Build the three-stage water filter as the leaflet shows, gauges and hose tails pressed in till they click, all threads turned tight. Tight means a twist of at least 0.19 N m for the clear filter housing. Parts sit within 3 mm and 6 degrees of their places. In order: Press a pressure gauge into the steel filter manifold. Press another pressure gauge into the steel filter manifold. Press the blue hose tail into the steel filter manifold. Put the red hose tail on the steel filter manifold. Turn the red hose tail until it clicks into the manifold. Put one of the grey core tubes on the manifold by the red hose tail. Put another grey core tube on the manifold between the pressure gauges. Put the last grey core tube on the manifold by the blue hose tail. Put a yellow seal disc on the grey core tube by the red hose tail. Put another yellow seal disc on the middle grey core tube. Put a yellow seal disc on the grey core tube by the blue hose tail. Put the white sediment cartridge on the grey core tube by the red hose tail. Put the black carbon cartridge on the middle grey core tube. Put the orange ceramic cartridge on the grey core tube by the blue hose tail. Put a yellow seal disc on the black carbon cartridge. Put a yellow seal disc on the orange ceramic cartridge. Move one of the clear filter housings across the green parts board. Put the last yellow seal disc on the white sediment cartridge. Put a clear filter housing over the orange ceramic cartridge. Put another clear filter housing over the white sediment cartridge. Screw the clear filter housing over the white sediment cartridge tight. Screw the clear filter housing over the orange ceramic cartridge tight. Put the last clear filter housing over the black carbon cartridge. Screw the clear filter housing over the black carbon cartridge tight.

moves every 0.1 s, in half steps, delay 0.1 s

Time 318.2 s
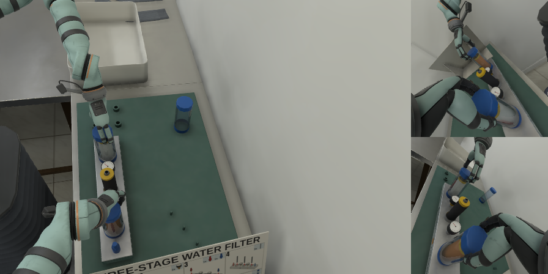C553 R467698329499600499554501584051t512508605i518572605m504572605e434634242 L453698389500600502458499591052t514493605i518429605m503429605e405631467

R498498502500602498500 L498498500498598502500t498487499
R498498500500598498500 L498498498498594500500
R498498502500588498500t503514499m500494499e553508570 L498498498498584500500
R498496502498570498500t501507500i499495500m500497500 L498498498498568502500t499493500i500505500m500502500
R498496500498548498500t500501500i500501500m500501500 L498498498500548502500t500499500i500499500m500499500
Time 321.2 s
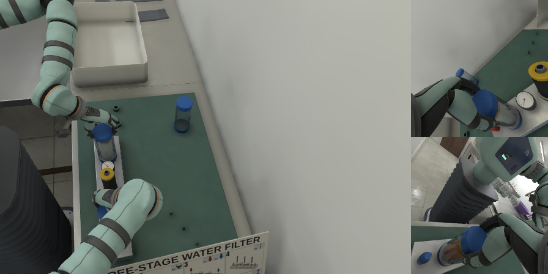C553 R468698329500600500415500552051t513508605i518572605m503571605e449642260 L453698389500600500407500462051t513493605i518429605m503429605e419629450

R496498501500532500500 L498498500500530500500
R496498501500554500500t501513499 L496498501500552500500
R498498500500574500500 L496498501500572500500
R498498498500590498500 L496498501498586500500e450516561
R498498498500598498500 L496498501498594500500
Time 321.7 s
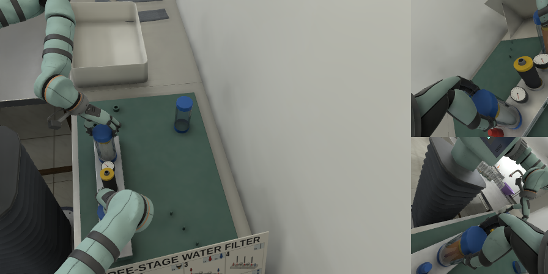C553 R468698329500600500441500581051t512507605i518571606m504571605e444641252 L453698389499600501400500499051t513493605i518429605m503429605e413633459

R498498498500600498500e463464462 L496500501500596500500
R500500498500600498500 L496500501500596502500
R498500498502596500500 L496500501498592502500
R496498499502592500500 L498500500498588500500e497514505
R496498499500592500500 L500498500498588500500e504552501
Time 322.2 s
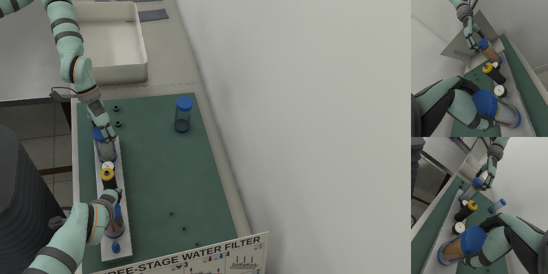C553 R467698329500600499538501592051t512507605i518571606m504571605e434632242 L452698389500600501443499582051t513492605i518428605m503429605e404632468

R498498500500594498500 L498498500498592502500
R498498500500598498500 L498498500498594502500
R498498500500600498500t503513499i499490499 L498498498498594500500
R498498502500594498500e555510564 L498498498498590500500
R498498502500582498500t502511500i499492500m500496500 L498498498500580500500t499489499i500509500m501504500
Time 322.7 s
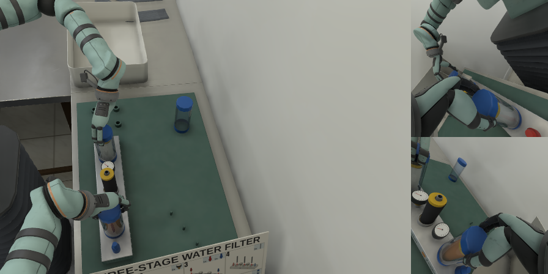C553 R467698329499600500594501535051t512507605i518571606m504571605e440637248 L453698389500600500518500598051t514493605i518429605m503429605e410642463

R498496500498562498500t501505500i500497500m500499500 L498498498500560500500t499496500i500503500m500501500
R498496500498538498500t499500500i500501500m500501500 L498498498500536500500t500499500i500499500m500499500e519494470
R498498500498508498500t500499500i500502500m500502500 L496498499502508500500t500501500i500498500m500498500
R496496501500480500500t500499500i500503500m500503500 L496496499502480500500t500501500i500498500m500497500
R496498501500450500500t500499500i500503500m500503500 L496498499502452500500t500502500i500497500m500497500
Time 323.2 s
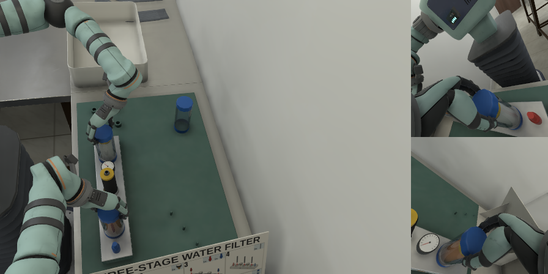C553 R468698329500600500599500490055t512505604i518572605m503572605e448636259 L453698389501600500559500581054t514495605i518428605m503428605e416644455

R498498500500426500500t500496500i500505500m500505500 L498498500500428500500t500504500i500495500m500495500
R498498498500408500500 L498498500500410500500t500504500
R496496499500398500500 L496496501500402500500t499503500m500497500
R496496499500398500500t501499500 L496496503500404500500
R498496500502402502500 L498498502500408500500m500499500
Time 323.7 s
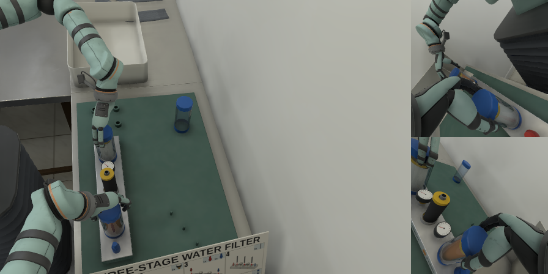C553 R467699329500600498576501565064t512501605i518578606m503577605e435634243 L452699389500600501484499599064t513499605i518423605m503423605e405637467

R502496500502408502500 L500498502500410498500
R504496499502410500500e507506507 L498498500500414498500
R502496502502410500500 L498498498500412500500e507520495
R500496502502402500500e529542526 L502496500500404498500
R496496503502394500500t500504500i500497500m500496500 L502494500499398496500t500496500i500504500m500504500
